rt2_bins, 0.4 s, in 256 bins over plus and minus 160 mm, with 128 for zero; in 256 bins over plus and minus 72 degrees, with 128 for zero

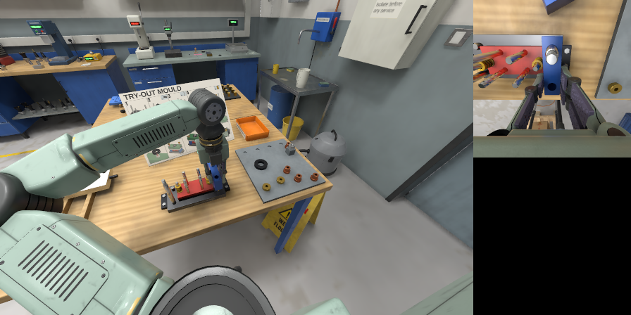R 584 -78 88, -1 0 -100, 0 -100 0, 25. Base. Camera 234 -27 495, 69 -24 -68, -33 -94 0

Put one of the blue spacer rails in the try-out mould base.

0 127 128 110 128 128 128 226 128 128 128
